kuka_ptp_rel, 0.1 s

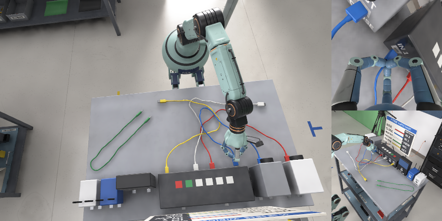R joints -10 20 77 -17 33 90, 707 88 42, 61 -2 -80, 27 -94 22, 1, tips 0 -10 133, 5 3 130, -8 6 133. Torso joints 20. Base. Camera 832 -162 948, -39 -2 -92, 10 99 -7

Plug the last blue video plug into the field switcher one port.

PTP_REL {A1 0.10, A2 0.13, A3 -0.17, A4 0.14, A5 0.01, A6 -0.18}
GRIP(0.0)
SET_thumb({thumb_x 0.0, thumb_y 1.0, thumb_z 0.1})
SET_index({index_x -0.9, index_y -0.9, index_z 0.1})
SET_middle({middle_x 0.0, middle_y -1.0, middle_z -0.9})
